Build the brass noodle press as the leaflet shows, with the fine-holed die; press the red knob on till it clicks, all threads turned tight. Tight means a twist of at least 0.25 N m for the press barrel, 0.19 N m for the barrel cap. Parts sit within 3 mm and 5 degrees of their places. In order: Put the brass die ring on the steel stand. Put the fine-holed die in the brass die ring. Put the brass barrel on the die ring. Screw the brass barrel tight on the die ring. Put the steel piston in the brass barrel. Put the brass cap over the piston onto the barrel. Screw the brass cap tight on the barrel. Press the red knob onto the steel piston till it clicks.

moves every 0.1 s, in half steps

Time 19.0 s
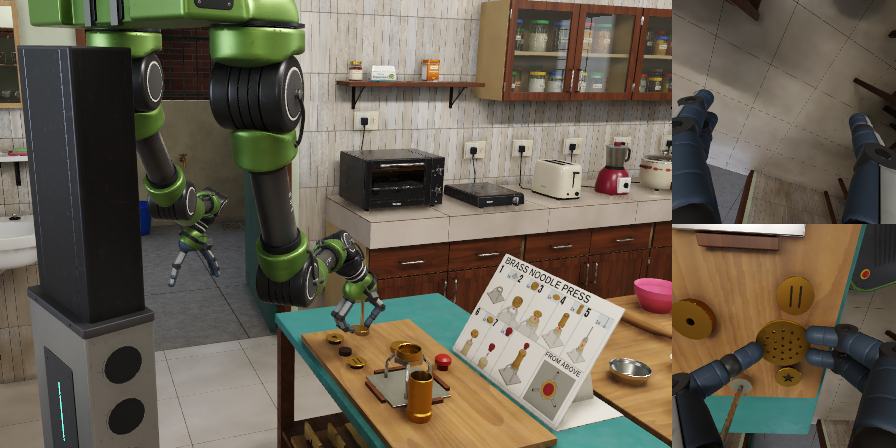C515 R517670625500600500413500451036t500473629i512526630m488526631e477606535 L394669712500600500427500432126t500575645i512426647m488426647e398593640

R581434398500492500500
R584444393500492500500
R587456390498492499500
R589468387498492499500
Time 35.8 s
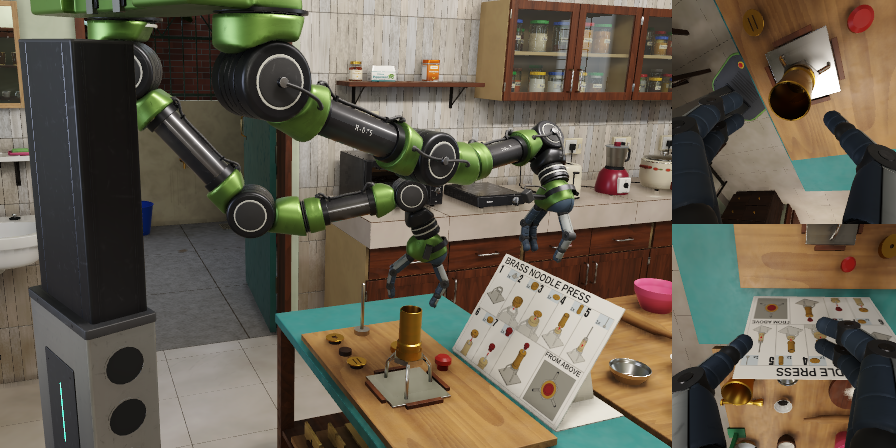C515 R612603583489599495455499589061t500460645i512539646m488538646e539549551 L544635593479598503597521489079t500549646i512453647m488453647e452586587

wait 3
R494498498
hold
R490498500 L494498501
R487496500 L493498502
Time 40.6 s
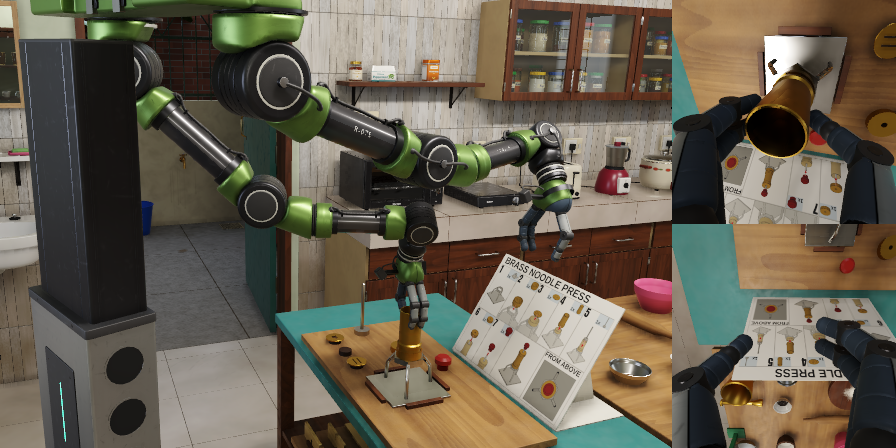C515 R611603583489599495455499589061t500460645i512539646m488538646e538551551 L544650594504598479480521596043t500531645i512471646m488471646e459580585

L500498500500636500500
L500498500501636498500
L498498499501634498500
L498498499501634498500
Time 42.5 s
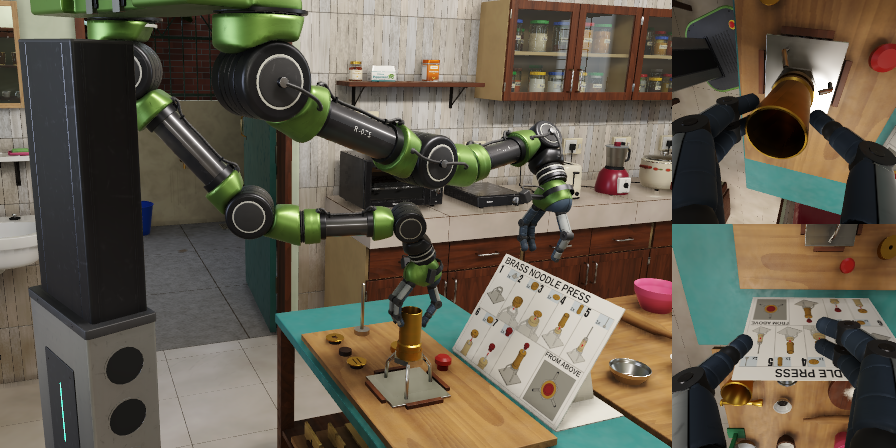C515 R611603583489599495455499589061t500460645i512539646m488538646e538550551 L544650594481598491589521541049t500534645i512468647m488467647e452586586

L493498502500380500500t500506500
L493498502501368498500t500503500m500497500
L495496504501364498500
L496498502501362498500
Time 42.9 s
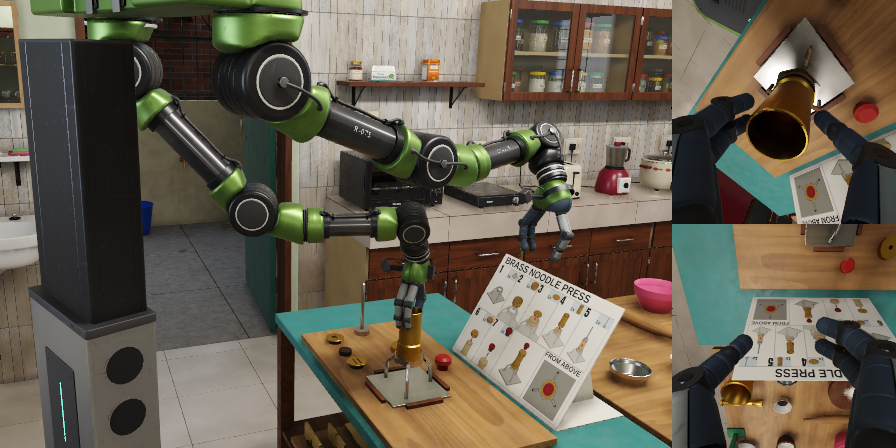C515 R611603583489599495455499589061t500460645i512539646m488538646e538551551 L543650594492598480538521590058t500539645i512463647m488463647e454584585

L494496501500362500500
L493498500500360500500
L493496500502360501500
L493498500502362501500
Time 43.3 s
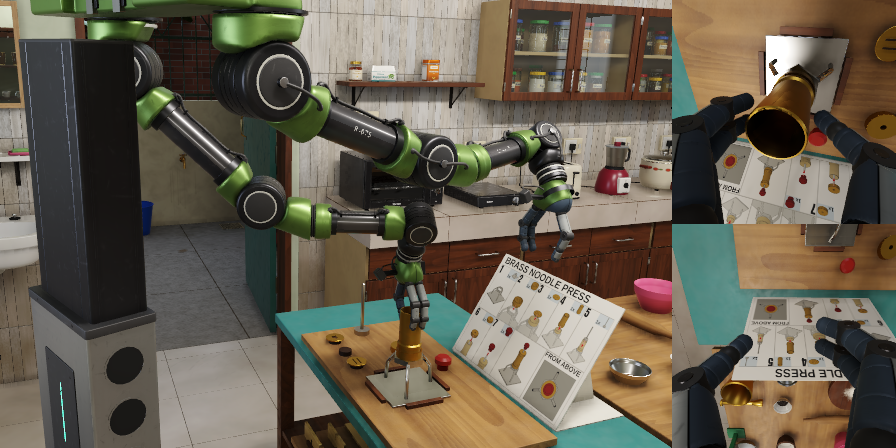C515 R611603583489599495455499589061t500460645i512539646m488538646e538551551 L543650594509598481459521589058t500539645i512463647m488463647e459580585

L493498500500362500500
L494498498500362500500
L494498498500362500500
L494496498499362502500
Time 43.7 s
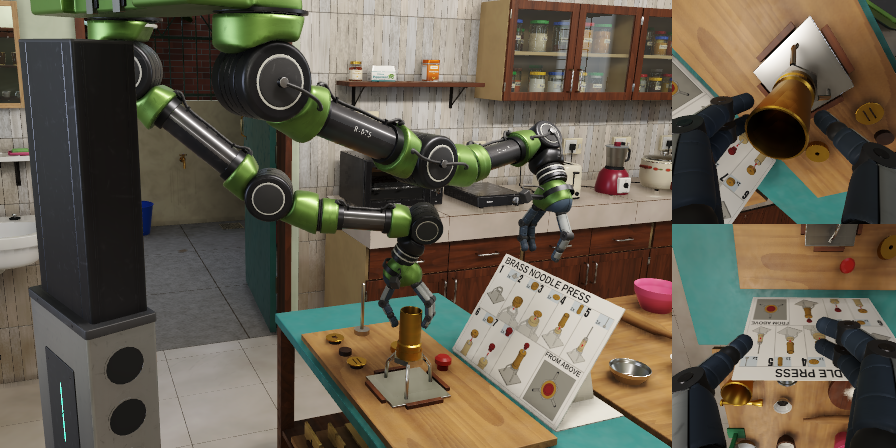C515 R611603583489599495455499589061t500460645i512539646m488538646e538551551 L543650593521598494407522531058t500539645i512463647m488463647e462576586

L494496498499360502500
L494498498499360502500
L497496498500360500500
L497498498498362499500
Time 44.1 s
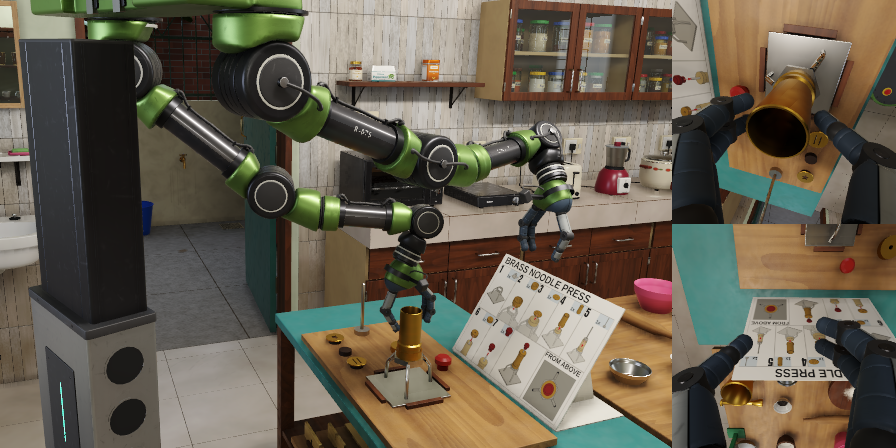C515 R611603583489599495455499589061t500460645i512539646m488538646e538551551 L543650593519598511415522453058t500539645i512463647m488463647e463576588

L497498498498362499500
L497498498498362499500
L500496497498360499500
L498498499498364499500
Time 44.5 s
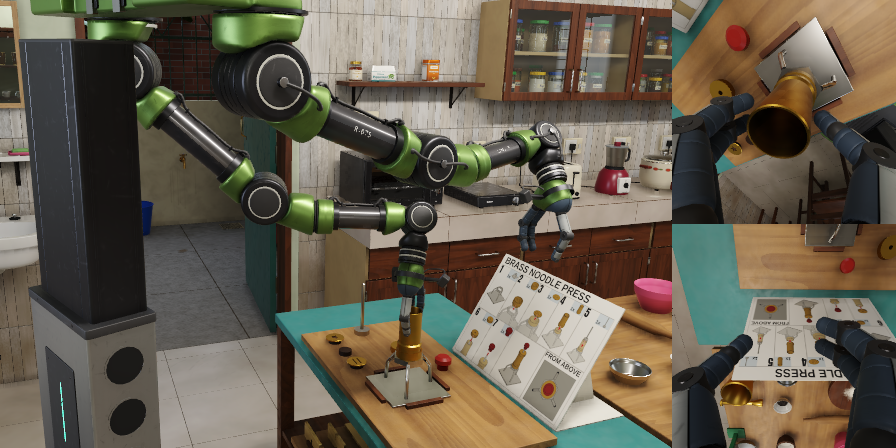C515 R611603583489599495455499589061t500460645i512539646m488538646e538551551 L544650593508598521467522408058t500539645i512463647m488463647e459580589

L498498499498382499500
L497498498498406499500
L497498498498440499500
hold
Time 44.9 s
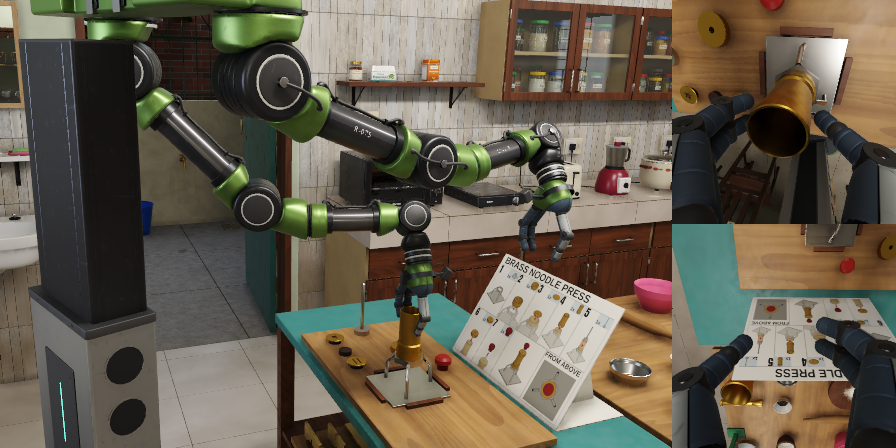C515 R611603583489599495455499589061t500460645i512539646m488538646e538551551 L544650593493598520534521409058t500539645i512463647m488463647e455583589

L497498500
hold
hold
hold
Lt500495500i500505500m500505500
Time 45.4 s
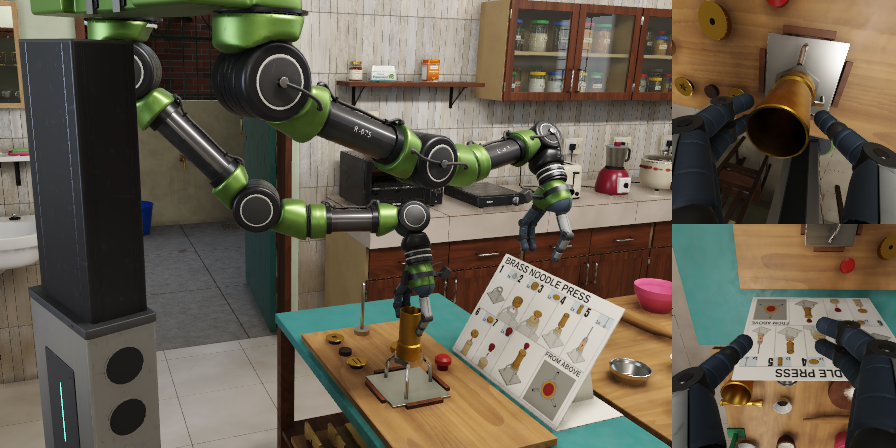C515 R611603583489599495455499589061t500460645i512539646m488538646e538551551 L544650593492598520538521410058t500538645i512463647m488464647e455583589

hold
Lt500495500i500505500m500505500
L496498499500502500500t500495500i500505500m500505500
L496498499500514500500t500500501i500505500m500505500
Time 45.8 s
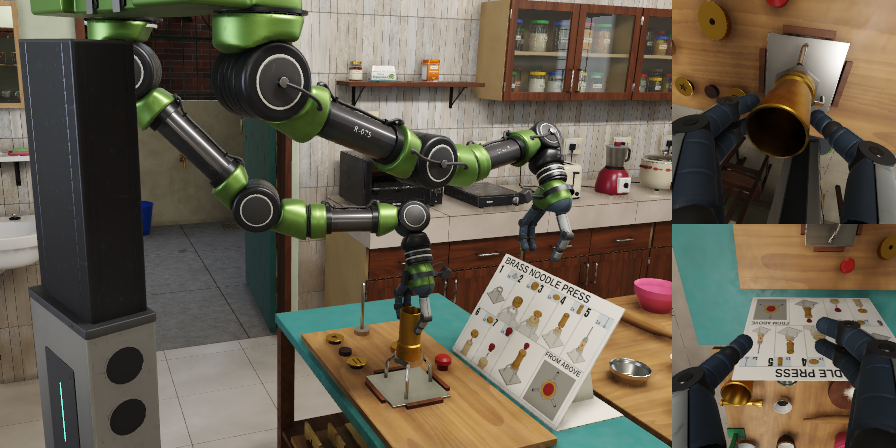C515 R611603583489599495455499589061t500460645i512539646m488538646e538551551 L544650593492598520537521410047t500533645i512469647m488469647e455583589

L496498499500534500500t500501500i500505500m500505500
L494498501500564500500t500492499i500505499m500505499
L493498500500590500500t500483495i500510497m500510497
L493498500500610500500t500476493i500515496m500515496
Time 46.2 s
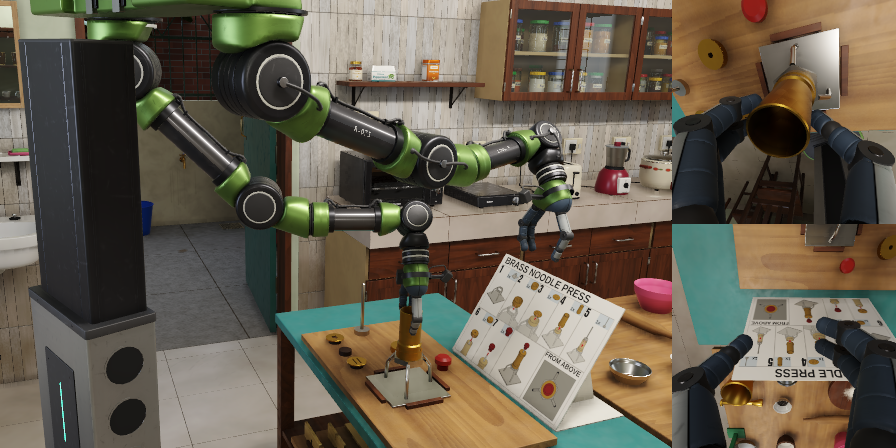C515 R611603583489599495455499589061t500460645i512539646m488538646e538551551 L543650593499598521508521403044t500533645i512471647m488471647e457582589

L493498500500620500500t500478493i500515496
L492496501500626500500t500478494i500517496m500516496
L493496502502628501500
L492496504502628501500
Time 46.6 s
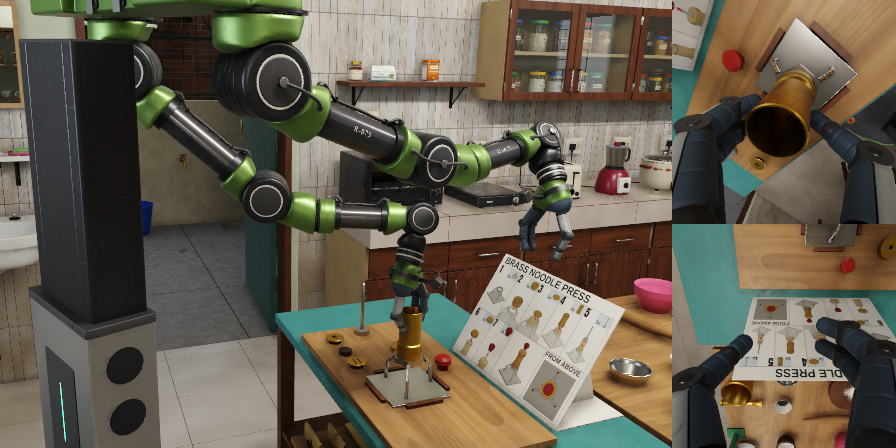C515 R611603583489599495455499589061t500460645i512539646m488538646e538551551 L543651593515598516434522428043t500531645i512471647m488471646e460578589

L493496502500628503500
L495496504500628503500
L495496504502628501500
L495496504500628500500
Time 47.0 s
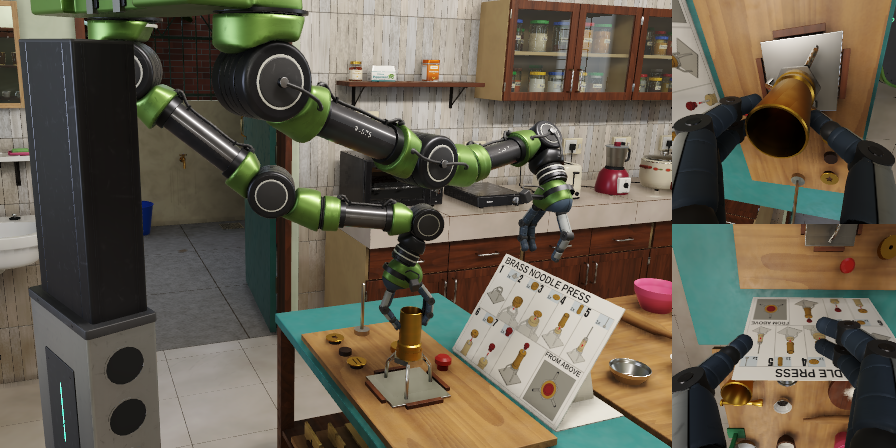C515 R611603583489599495455499589061t500460645i512539646m488538646e538551551 L543651594521598502403521493043t500531645i512471647m488471647e463575588

L495496504500628500500
L496496505502628501500
L496496505503628500500
L498496503503628500500
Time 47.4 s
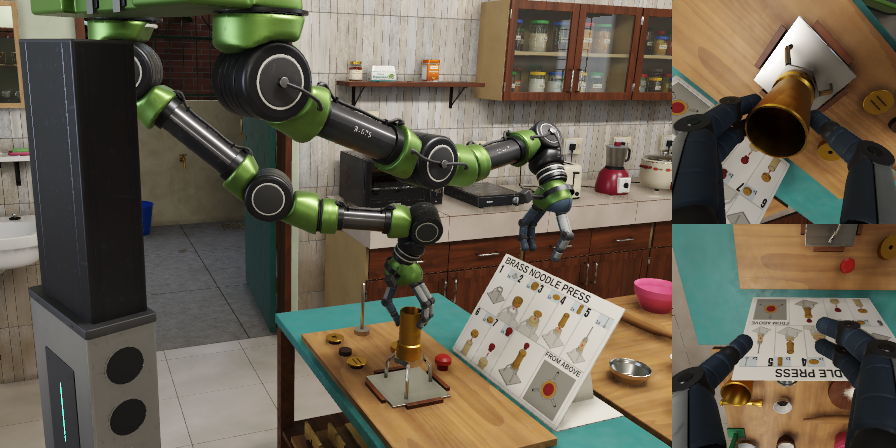C515 R611603583489599495455499589061t500460645i512539646m488538646e538551551 L543651594518598488419521554043t500531645i512471647m488471647e462577586

L498496503502628501500
L498496503502628501500
L499496502502628501500
L499496502501628498500
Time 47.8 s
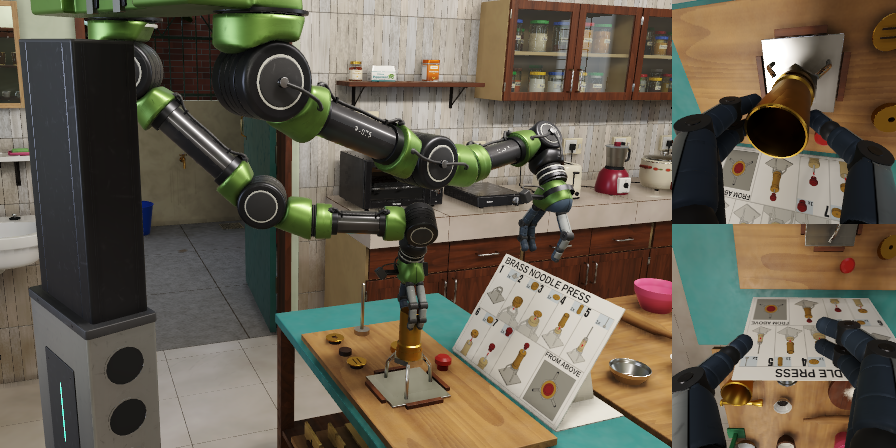C515 R611603583489599495455499589061t500460645i512539646m488538646e538551551 L544651594502598479488521597043t500531645i512471647m488471647e459580585

L499496502501628498500
L500496500501628498500
L498496499501628498500
L498496499501628498500
